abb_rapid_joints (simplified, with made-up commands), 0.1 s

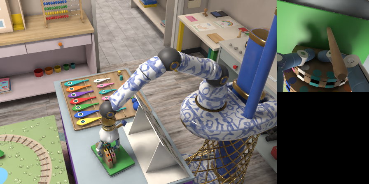R joints -10 53 -8 80 8 47 -84, 615 49 57, 1 0 -100, 11 99 0, 37, tips 0 -24 144, 7 -5 142, -43 19 147. Torso joints 548. Base. Camera 836 960 1140, -29 -73 -62, -94 35 2
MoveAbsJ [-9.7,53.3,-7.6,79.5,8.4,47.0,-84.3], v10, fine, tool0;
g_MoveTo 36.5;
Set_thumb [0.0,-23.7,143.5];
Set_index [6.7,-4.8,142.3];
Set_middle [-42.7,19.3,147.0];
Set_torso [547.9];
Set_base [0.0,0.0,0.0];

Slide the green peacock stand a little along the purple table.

MoveAbsJ [-9.7,53.5,-7.7,79.3,8.1,47.6,-84.5], v20, fine, tool0;
g_MoveTo 90.9;
Set_thumb [0.0,-56.1,146.7];
Set_index [47.7,26.7,146.6];
Set_middle [-48.3,26.9,146.5];
Set_base [0.0,0.1,0.0];
